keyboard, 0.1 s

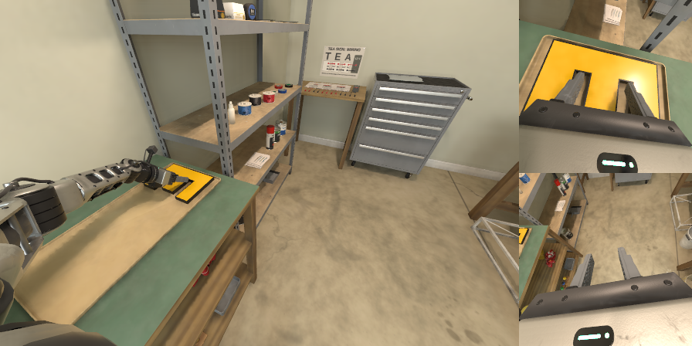R 449 91 -54, 11 64 76, 99 0 -15, 44. L -336 488 623, 34 64 68, 90 0 -45, 74. Base. Head 23 37. Camera 528, 0 60 80, 100 0 0

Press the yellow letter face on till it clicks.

L> f4
